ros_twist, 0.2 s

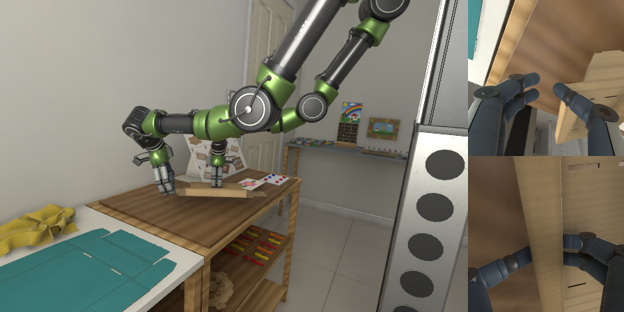R 543 -9 834, -20 28 -94, -54 76 35, 23, tips 0 -19 127, 12 21 129, -12 21 130. L 563 217 894, -27 -15 -95, 51 -86 -1, 16, tips 0 17 145, 12 -16 146, -12 -16 146. Base. Camera -34 796 1195, 52 -83 -22, -84 -54 6

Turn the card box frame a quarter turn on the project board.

right_twist: {linear: {x: -0.069, y: -0.046, z: -0.008}, angular: {x: -0.17, y: -0.07, z: -1.32}}
right_gripper: {position: 0.008}
right_thumb: {thumb_x: 0.000, thumb_y: 0.000, thumb_z: 0.000}
right_index: {index_x: 0.000, index_y: 0.000, index_z: 0.000}
right_middle: {middle_x: 0.000, middle_y: 0.000, middle_z: 0.000}
left_twist: {linear: {x: 0.000, y: 0.000, z: 0.000}, angular: {x: 0.00, y: 0.00, z: 0.00}}
left_gripper: {position: 0.016}
left_thumb: {thumb_x: 0.000, thumb_y: 0.000, thumb_z: 0.000}
left_index: {index_x: 0.000, index_y: 0.000, index_z: 0.000}
left_middle: {middle_x: 0.000, middle_y: 0.000, middle_z: 0.000}
cmd_vel: {linear: {x: 0.000, y: 0.000}, angular: {z: 0.00}}
